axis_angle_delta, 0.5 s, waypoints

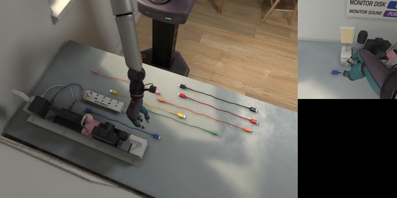R 699 176 885, 13 52 -84, 97 -25 -1, 7, tips 15 31 125, 15 62 126, 6 44 74, -10 40 66, -22 39 59. Base. Camera 969 316 1797, -39 -17 -90, -37 93 -1

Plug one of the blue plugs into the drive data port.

position: -0.5 5.6 -5.2; rotation: 0.02 -0.04 1.00 11.2; gripper: 0.8; thumb: 0.0 0.0 0.0; index: -0.1 0.0 0.0; middle: 0.0 0.0 0.0; ring: 0.0 0.0 0.0; little: 0.0 0.0 0.0
base: 0.0 0.0 0.0
